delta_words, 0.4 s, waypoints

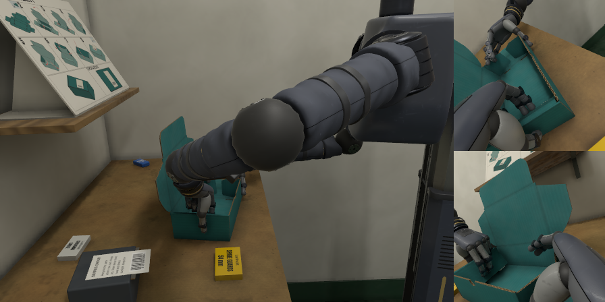R -23 423 979, -22 39 -90, -93 -37 7, 96, tips -3 -17 117, 21 97 125, 5 98 125, -12 122 115, -31 109 99. L -72 448 782, 0 100 0, -15 0 -99, 32, tips 15 -25 123, 23 -72 125, 6 -72 125, -10 -41 61, -21 -40 55. Base. Camera 487, -1 31 95, 100 4 0

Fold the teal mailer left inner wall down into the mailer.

R left 1 down 4 tipright 1t498503500i500500500r495496502l501498501 L left 2 down 1 near 4 tipaway 1 close 27t501482496i500510499m500509498r499500499l500500499
